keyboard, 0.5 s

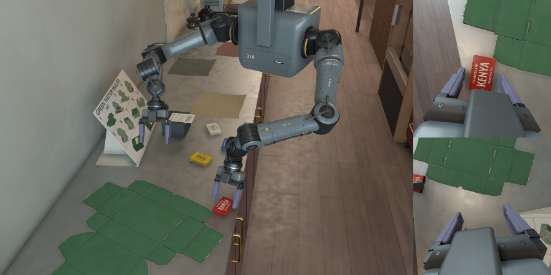R -244 901 1362, -7 87 -49, -99 0 15, 94. L 27 1031 1138, -23 90 -37, -85 0 53, 76. Base. Camera 1063, -2 55 84, 100 4 0

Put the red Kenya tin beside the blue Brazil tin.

L> a1 f9 w1 x28
